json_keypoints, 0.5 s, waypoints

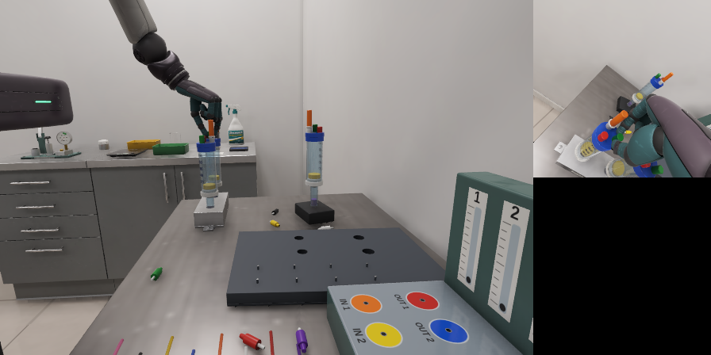R 293 440 222, 4 5 -100, 96 26 5, 1, tips 15 35 124, 16 58 125, 7 44 64, -10 43 57, -21 42 52. Base. Camera 594 -337 290, -19 95 -23, 98 19 -3
{"arm": {"points": [287.7, 433.8, 342.0, 282.4, 437.6, 221.7, 303.0, 443.1, 222.8], "thumb": [15.1, 35.0, 124.3], "index": [15.8, 58.4, 125.2], "middle": [6.8, 44.5, 64.2], "ring": [-10.0, 42.7, 57.2], "little": [-21.5, 41.6, 52.1]}, "base": [0.0, 0.0, 0.000]}

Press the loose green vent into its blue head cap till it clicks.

{"arm": {"points": [287.7, 433.8, 342.0, 277.6, 436.3, 221.4, 307.8, 444.4, 223.1], "thumb": [14.6, 27.8, 124.5], "index": [14.8, 65.0, 125.4], "middle": [6.8, 41.9, 68.9], "ring": [-10.0, 41.7, 61.4], "little": [-21.5, 40.1, 55.1]}}
